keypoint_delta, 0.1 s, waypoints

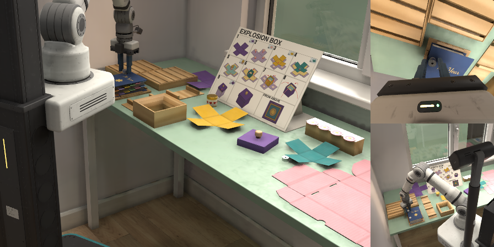R -229 668 2075, 0 100 0, 86 0 -52, 29. Base. Camera 713, 1 40 92, 100 -3 0

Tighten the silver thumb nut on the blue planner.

R500500499525501486476500516 B500500500
